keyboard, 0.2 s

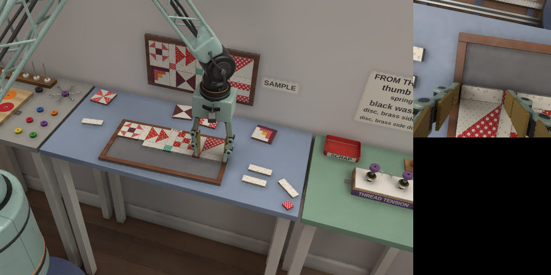R 49 929 969, 0 100 0, -97 0 25, 82. Base. Camera 972, 2 67 74, 100 -3 0

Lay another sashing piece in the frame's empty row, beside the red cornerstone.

> d4 r12 s2 q1 x40
